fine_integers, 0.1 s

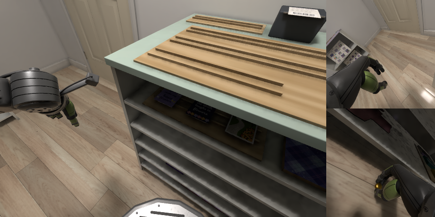R 74 -417 15, 1 0 -100, 84 -54 1, 14, tips 15 29 124, 24 58 126, 7 59 125, -10 43 56, -22 42 51. L 369 331 622, 2 4 -100, -70 -71 -4, 27, tips 15 -26 125, 24 -68 125, 6 -68 125, -10 -40 66, -21 -39 60. Base. Head 6 46. Camera 99 8 979, 70 7 -72, 10 -100 0
7442,-41652,1497,27536,15083,111,1448,1532,2925,12442,2420,5814,12565,655,5932,12519,-995,4312,5564,-2192,4185,5075,36865,33059,62162,-28661,11782,-113,2674,1547,-2587,12451,2402,-6771,12537,638,-6751,12529,-972,-4003,6582,-2105,-3946,5976,0,0,0,998,7985

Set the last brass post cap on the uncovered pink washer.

7430,-41627,1472,27540,15084,112,0,1630,4103,12122,2294,5224,12383,556,5333,12295,-1007,4340,5552,-2154,4185,5068,36866,33070,62153,-28663,11782,-120,2665,1561,-2652,12384,2404,-6808,12537,641,-6741,12529,-975,-3995,6571,-2084,-3947,5991,-6,10,6,1000,7984
